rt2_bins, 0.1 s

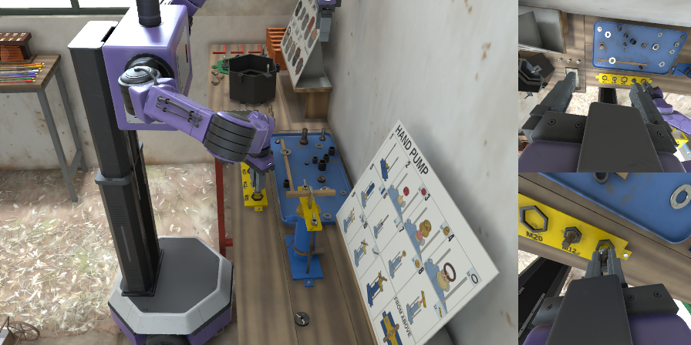R 352 -148 59, 1 0 -100, 64 -77 0, 14. L 542 150 434, 0 0 -100, 0 -100 0, 94. Base. Camera 339 -1198 931, 1 79 -62, 100 0 2

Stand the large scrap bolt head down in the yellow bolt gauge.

0 128 128 125 128 128 128 231 128 128 128 128 128 128 0 128 128 128
